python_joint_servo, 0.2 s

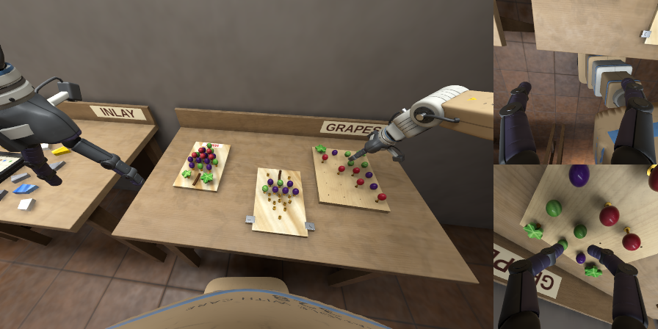R joints 101 42 -126 61 -45 13 -5, 567 -450 82, 38 3 -93, -49 85 -17, 33, tips 0 -26 146, 0 25 147. L joints 155 40 -116 128 -76 48 -97, 274 270 321, 0 0 -100, 0 -100 0, 126, tips 0 75 146, 0 -74 147. Torso joints 540. Base. Camera 98 -1 557, 66 0 -75, -1 -100 0
right.servo_j([1.755, 0.742, -2.195, 1.070, -0.788, 0.221, -0.085])
right.gripper.move(0.033)
right.move_thumb(0.000, -0.026, 0.146)
right.move_index(0.000, 0.025, 0.147)
left.servo_j([2.703, 0.695, -2.017, 2.226, -1.329, 0.846, -1.700])
left.gripper.move(0.126)
left.move_thumb(0.000, 0.075, 0.146)
left.move_index(0.000, -0.074, 0.147)
torso.move(0.540)
base.move(0.000, 0.000, 0.000)

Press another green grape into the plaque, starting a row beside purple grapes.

right.servo_j([1.721, 0.738, -2.193, 1.054, -0.762, 0.215, -0.088])
right.move_index(0.000, 0.024, 0.146)
